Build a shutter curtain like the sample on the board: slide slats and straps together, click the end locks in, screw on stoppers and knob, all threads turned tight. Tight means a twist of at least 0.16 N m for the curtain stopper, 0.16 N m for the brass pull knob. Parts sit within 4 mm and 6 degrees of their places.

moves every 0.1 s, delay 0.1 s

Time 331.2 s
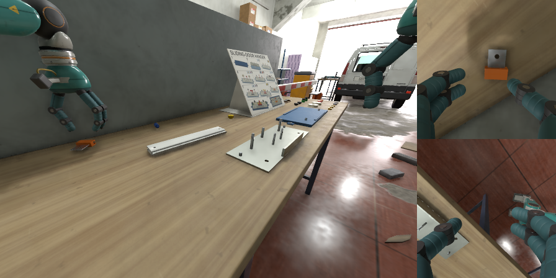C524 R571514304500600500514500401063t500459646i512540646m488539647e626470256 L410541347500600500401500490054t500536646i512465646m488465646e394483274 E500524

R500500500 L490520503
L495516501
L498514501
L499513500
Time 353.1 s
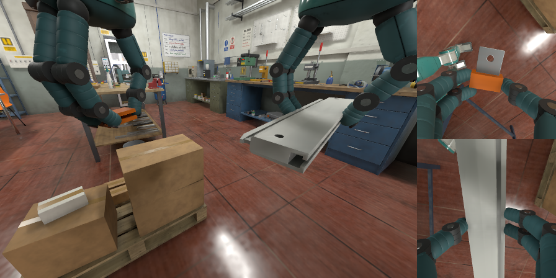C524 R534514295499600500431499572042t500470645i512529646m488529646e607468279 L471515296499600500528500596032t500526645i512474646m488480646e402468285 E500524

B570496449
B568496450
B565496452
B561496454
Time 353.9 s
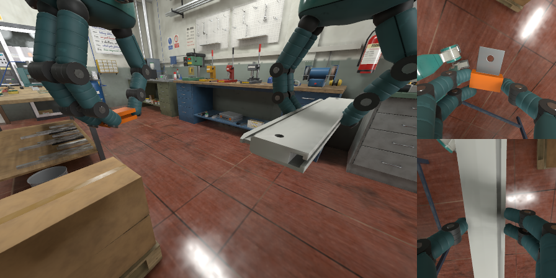C524 R534514295499600500431499572042t500470645i512529646m488529646e605468276 L471515296499600500528500596032t500526645i512474646m488480646e400468278 E500524

B540498471
B534499475
B528499478
B522499483
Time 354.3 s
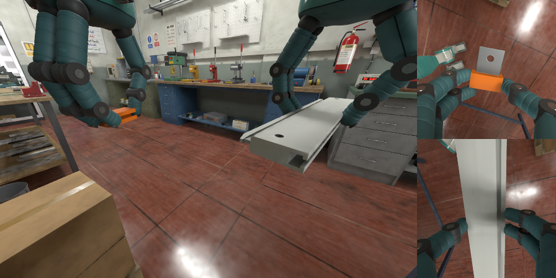C524 R534514295499600500431499572042t500470645i512529646m488529646e606468277 L471515296499600500528500596032t500526645i512474646m488480646e401468280 E500524

B516500488
B510500493
hold
hold
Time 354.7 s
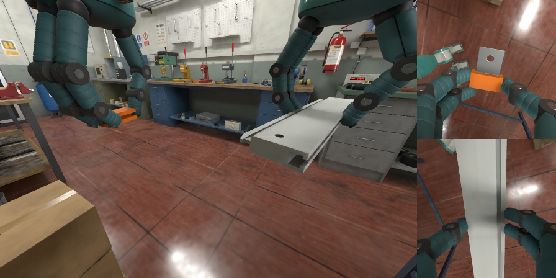C524 R534514295499600500431499572042t500470645i512529646m488529646e605468276 L471515296499600500528500596032t500526645i512474646m488480646e400468278 E500524

hold
B502500499
B507501496
B514502493
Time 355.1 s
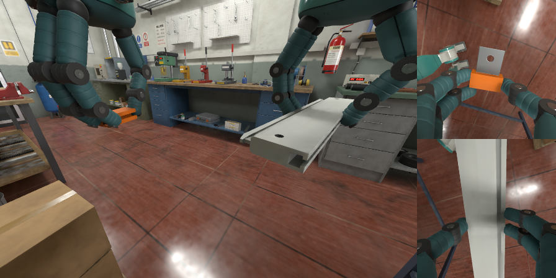C524 R534514295499600501431499572042t500470645i512529646m488529646e605468277 L471515296499600500528500596032t500526645i512474646m488480646e400468279 E500524

B521503489
B528503485
B535504482
B541505479
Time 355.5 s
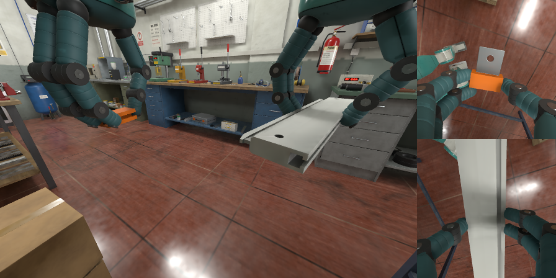C524 R534514295499600501431499572042t500470645i512529646m488529646e605468279 L471515296499600500528500596032t500526645i512474646m488480646e401468282 E500524

B546505476
B551505473
B555506470
Lm500499501 B559506468
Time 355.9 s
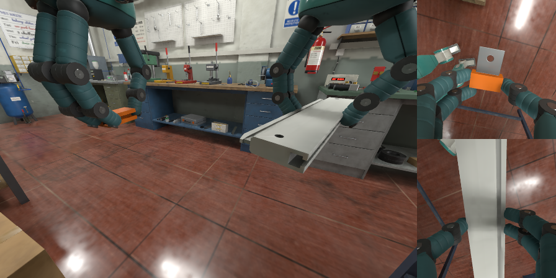C524 R534514295499600501431499572042t500470645i512529646m488529646e605468277 L471515296499600500528500596032t500526645i512474646m488480646e400468279 E500524

B564507466
B567507465
Lt500493499m500501500 B568507464
B569507463
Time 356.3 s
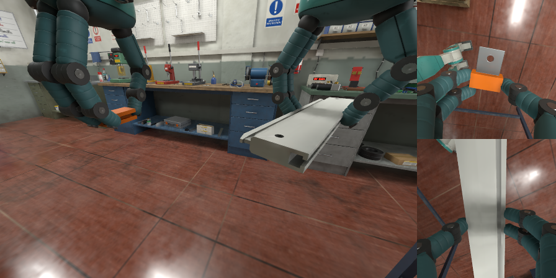C524 R534514295499600500431499572042t500470645i512529646m488529646e606468279 L471515296499600500528500596032t500526645i512474646m488479647e401468284 E500524

B570507462
B571507462
B570507464
B568507464
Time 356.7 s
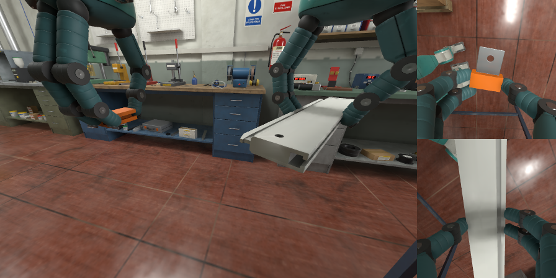C524 R534514295499600500431499572042t500470645i512529646m488529646e605468277 L471515296499600500528500596032t500526646i512474646m488479647e400468279 E500524

B566506465
B563506466
B560506468
B556506471
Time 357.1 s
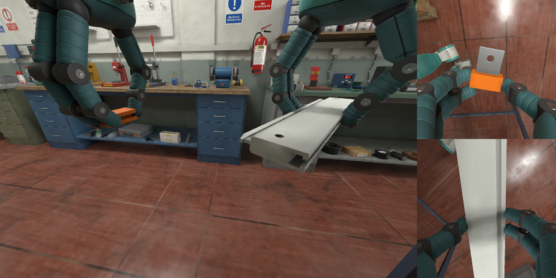C524 R534514295499600500431499572042t500470645i512529646m488529646e605468277 L471515296499600500528500596032t500526646i512474646m488479647e400468278 E500524

B551506473
B545506476
B540505478
B534504482
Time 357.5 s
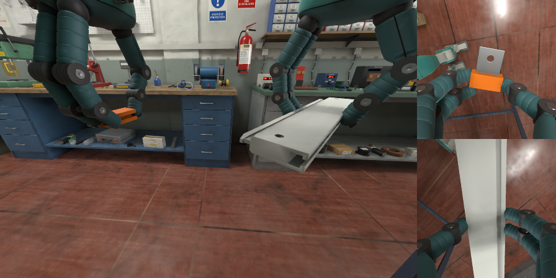C524 R534514295499600500431499572042t500470645i512529646m488529646e605468277 L471515296499600500528500596032t500526646i512474646m488479647e400468278 E500524

B528503485
B521502489
B514502492
B507501496
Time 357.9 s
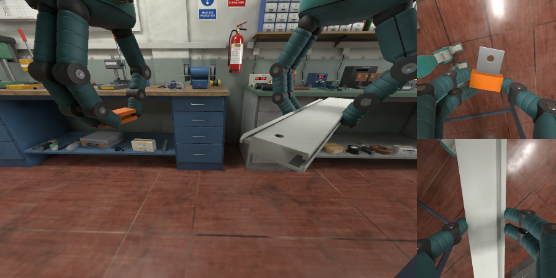C524 R534514295499600500431499572042t500470645i512529646m488529646e605468276 L471515296499600500528500596032t500526646i512474646m488479647e400468278 E500524

Ri500478493 B503500499
B504500498
B508501495
B513501492
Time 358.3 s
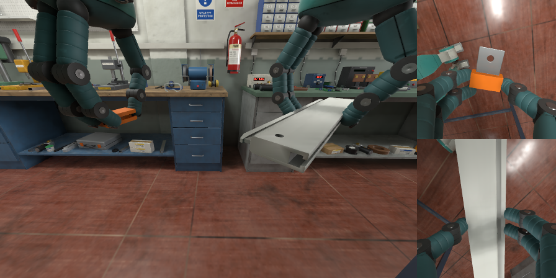C524 R534514295499600501431499572042t500470645i512529646m488529646e605468278 L471515296499600500528500596032t500526646i512474646m488479647e400468280 E500524

B518501490
B522501488
B525502486
B529502483
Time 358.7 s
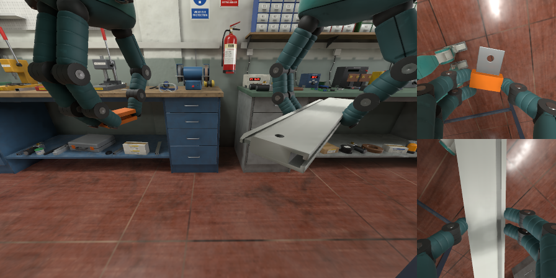C524 R534514295499600500431499572042t500470645i512529646m488529646e605468277 L471515296499600500528500596032t500526646i512474646m488479647e400468279 E500524

B533502481
B537501479
B541501477
B544502474
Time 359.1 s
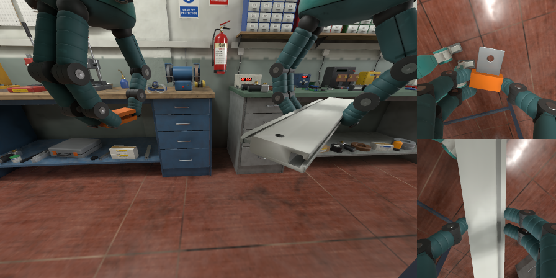C524 R534514295499600501431499572042t500470645i512529646m488529646e605468277 L471515296499600500528500596032t500526646i512474646m488479647e400468279 E500524

B547502473
B551502471
B553502469
B556502467
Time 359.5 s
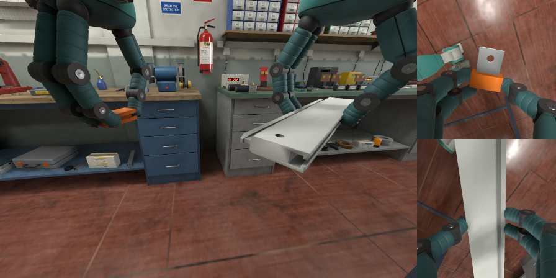C524 R534514295499600501431499572042t500470645i512529646m488529646e606468279 L471515296499600500528500596032t500526646i512474646m488479647e401468283 E500524

B559502466
B561502465
B564502463
B566502462
